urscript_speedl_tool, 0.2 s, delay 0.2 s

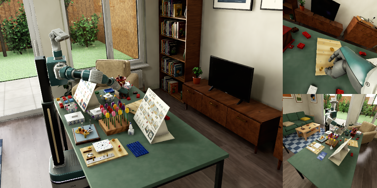R -195 913 2137, -6 96 26, 97 -1 26, 14, tips 15 26 124, 15 67 125, 6 43 75, -10 40 66, -22 39 59. Base. Camera 1787, -1 38 92, 100 4 0

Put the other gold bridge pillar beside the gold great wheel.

speedl(in_tool([-0.008, -0.002, 0.025, 0.00, 0.00, 0.00]), a=5)
rq_move(219)
set_thumb([0.000, 0.000, 0.000])
set_index([0.000, 0.000, 0.000])
set_middle([0.000, 0.000, 0.000])
set_ring([0.000, 0.000, 0.000])
set_little([0.000, 0.000, 0.000])
set_base([0.000, 0.000, 0.00])
